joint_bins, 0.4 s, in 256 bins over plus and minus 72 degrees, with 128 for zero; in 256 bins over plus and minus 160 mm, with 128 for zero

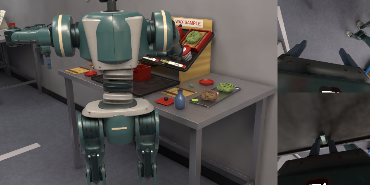R joints 59 21 -76 87 -108 84 116, 437 -30 19, -12 17 -98, -81 -58 0, 26. L joints 82 56 -84 72 86 -88 -44, 535 409 143, 2 -1 -100, -86 -50 -1, 110. Torso joints 427. Base. Camera -1375 6 606, 94 -7 -33, -9 -100 -3

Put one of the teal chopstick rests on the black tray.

129 128 128 129 129 129 128 65 128 128 128 128 128 128 128 255 128 128 128 128
